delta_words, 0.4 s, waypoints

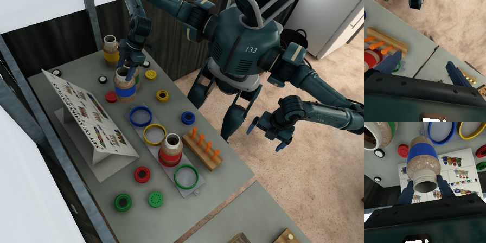R -149 748 671, -34 90 -27, 64 1 -77, 54. L 396 753 404, 0 100 0, 84 0 -54, 110. Base. Camera 996, 10 85 52, 99 -12 0

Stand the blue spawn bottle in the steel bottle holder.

R right 62 down 40 near 60 tipaway 0 close 15 L right 0 B500500500
